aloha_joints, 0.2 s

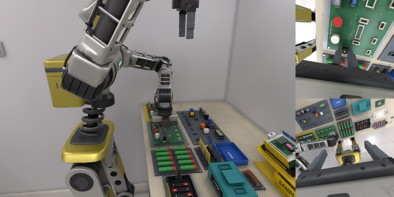R joints 148 16 -107 85 -35 98 -115, 339 -37 497, 0 0 -100, 0 -100 0, 110. L joints 73 30 -108 122 -117 76 10, 285 80 35, 0 0 -100, 100 5 0, 17. Torso joints 473. Base. Camera 197 -693 523, 2 94 -35, 100 -3 -3
[1.281, 0.532, -1.887, 2.134, -2.041, 1.335, 0.180, 0.15, 2.589, 0.285, -1.860, 1.488, -0.615, 1.716, -2.012, 1.00, 0.473, 0.000, 0.000, 0.000]

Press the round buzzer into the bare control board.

[1.261, 0.530, -1.900, 2.109, -2.063, 1.316, 0.169, 0.00, 2.586, 0.283, -1.861, 1.484, -0.617, 1.717, -2.015, 1.00, 0.473, 0.000, 0.000, 0.000]
